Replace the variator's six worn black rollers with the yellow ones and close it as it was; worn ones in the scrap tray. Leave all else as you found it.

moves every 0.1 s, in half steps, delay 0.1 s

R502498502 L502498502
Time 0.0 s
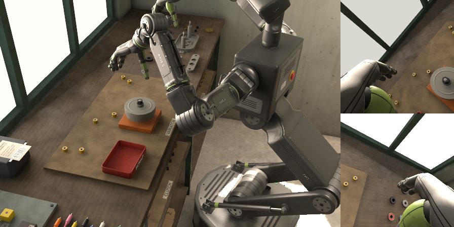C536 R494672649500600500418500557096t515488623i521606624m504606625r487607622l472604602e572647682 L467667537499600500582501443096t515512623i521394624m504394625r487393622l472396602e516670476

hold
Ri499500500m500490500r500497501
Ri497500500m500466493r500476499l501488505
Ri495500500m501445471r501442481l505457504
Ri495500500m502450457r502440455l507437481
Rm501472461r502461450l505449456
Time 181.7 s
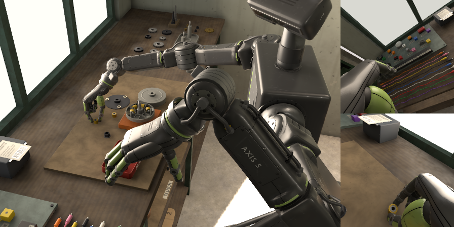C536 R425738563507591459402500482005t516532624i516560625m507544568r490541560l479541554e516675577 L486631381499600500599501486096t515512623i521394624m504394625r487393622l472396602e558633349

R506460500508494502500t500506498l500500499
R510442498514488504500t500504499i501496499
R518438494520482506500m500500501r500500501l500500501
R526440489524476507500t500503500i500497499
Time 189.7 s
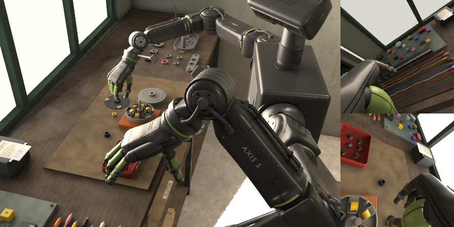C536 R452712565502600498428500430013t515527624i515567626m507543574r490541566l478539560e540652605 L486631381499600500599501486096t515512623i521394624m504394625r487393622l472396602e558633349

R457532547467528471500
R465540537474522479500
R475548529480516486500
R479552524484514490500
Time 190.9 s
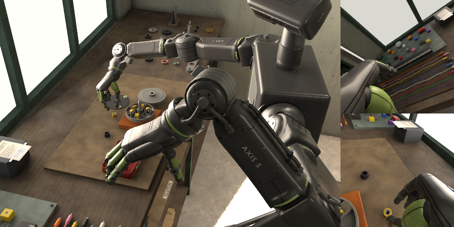C536 R441731575521591464413500450013t515527624i515567626m507543574r490541566l478539560e517669582 L486631381499600500599501486096t515512623i521394624m504394625r487393622l472396602e558633349

R506526494
R508530492
R508524494
R506512496
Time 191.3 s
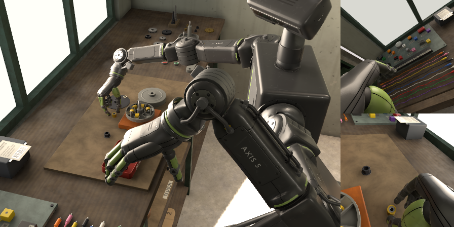C536 R442737573521591464413500450013t515527624i515567626m507543574r490541566l478539560e517672581 L486631381499600500599501486096t515512623i521394624m504394625r487393622l472396602e558633349

hold
R504502502
hold
Rt500505500i501494500
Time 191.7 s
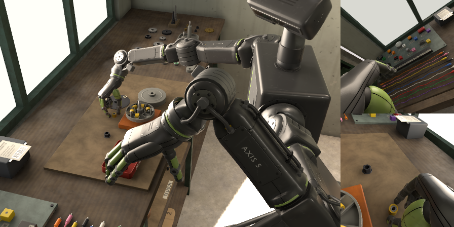C536 R442738573521591464413500450013t515527624i515567626m507543574r490541566l478539560e518673581 L486631381499600500599501486096t515512623i521394624m504394625r487393622l472396602e558633349

hold
Rt500505500
Rt500505499i500495499r500500499l501500499
Rt500508498i501492498m500500497r500500497l501500497
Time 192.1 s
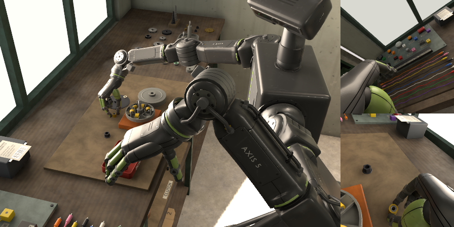C536 R442738573521591464413500450007t516531625i516562626m507543574r490541566l478539560e518673581 L486631381499600500599501486096t515512623i521394624m504394625r487393622l472396602e558633349

hold
Rt500507498m500500497r500500497l501500497
Rm500500497r500500497l501500497
Rt500506498i501494498m500500497
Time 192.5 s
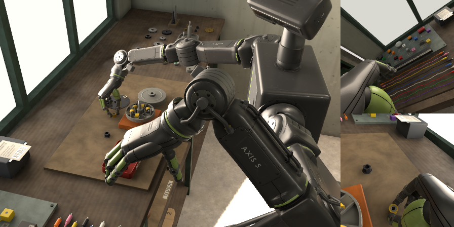C536 R442738573521591464413500450005t516532624i516561626m507543571r490541563l479539556e518673581 L486631381499600500599501486096t515512623i521394624m504394625r487393622l472396602e558633349

Rt500505499i501495499m500500497r500500497l500501498
Ri500495499r500501498
R502496500t500507499i500494498m500501498
R504488500t500506499l500501499
R504466500500498500500t500505499i501496499l500501500
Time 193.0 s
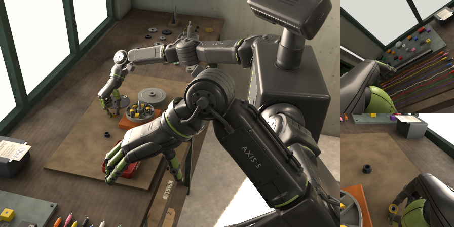C536 R442738573521591464413500450005t515532624i516560626m507544567r490541560l479540554e518673581 L486631381499600500599501486096t515512623i521394624m504394625r487393622l472396602e558633349

R508438498502496502500t500501500i500499500m500499502r499500501l500500501e527458547
R518418492504492504500m499499504r500500503l500499503
R530410487508486506500m499499505r500499504l500499503
R538414481512478510500t500502499l500499503
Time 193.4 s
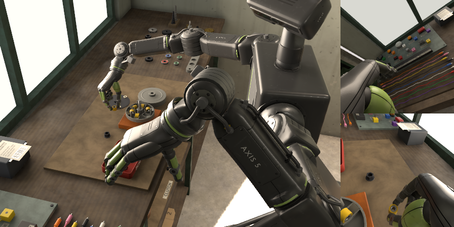C536 R444727572521592466415500447006t515531625i515561626m507544568r490541561l479540555e524665591 L486631381499600500599501486096t515512623i521394624m504394625r487393622l472396602e558633349

R542430477514472512500
R540450477514470514500
R538462479514468516500e524472521
R536472481514468516500
